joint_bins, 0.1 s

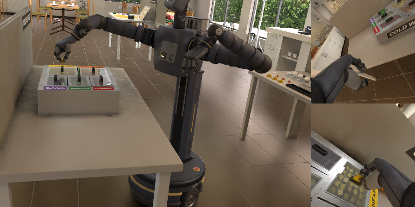R joints 106 39 -101 87 62 -81 79, 669 -254 171, 7 -3 -100, 87 -49 8, 0, tips 15 40 124, 23 55 125, 6 55 125, -10 43 56, -22 41 51. L joints 104 99 -71 129 99 -80 17, 370 371 220, 0 -1 -100, -96 26 0, 24, tips 15 -27 124, 23 -67 126, 7 -66 126, -10 -40 66, -21 -39 59. Torso joints 594. Base. Camera 1509 1255 576, -68 -65 -34, -71 70 9

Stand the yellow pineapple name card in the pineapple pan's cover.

128 128 128 128 128 128 128 0 128 122 130 129 130 129 128 130 130 128 128 128 128 128 128 128 128 128 128 128 128 128 64 128 128 128 128 128 128 128 128 128 128 128 128 128 128 128 128 128 128 128
